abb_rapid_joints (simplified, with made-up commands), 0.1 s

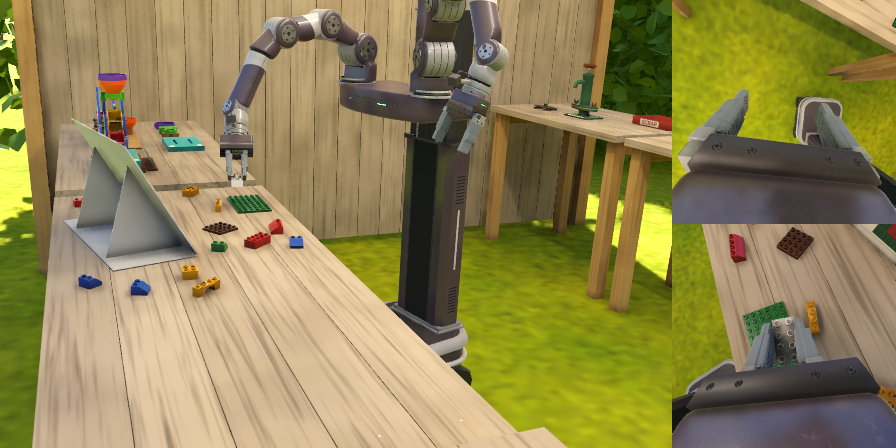R joints -3 61 26 65 87 38 41, 586 -22 89, 30 63 -72, 91 -42 1, 30. L joints 71 20 22 107 40 38 72, 262 496 244, 37 -13 -92, -10 -99 10, 94. Torso joints 758. Base. Camera 1445 1743 543, -54 -79 -29, -83 56 3
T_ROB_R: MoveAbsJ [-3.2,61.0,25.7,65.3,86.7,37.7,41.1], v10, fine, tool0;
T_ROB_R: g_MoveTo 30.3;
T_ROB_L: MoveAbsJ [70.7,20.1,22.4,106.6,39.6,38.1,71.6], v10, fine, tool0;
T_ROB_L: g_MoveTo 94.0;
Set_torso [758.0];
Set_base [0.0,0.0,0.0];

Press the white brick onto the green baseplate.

T_ROB_R: MoveAbsJ [-2.5,63.1,24.8,64.7,79.9,42.0,39.7], v150, fine, tool0;
T_ROB_R: g_MoveTo 20.5;
Set_base [0.1,0.1,0.0];
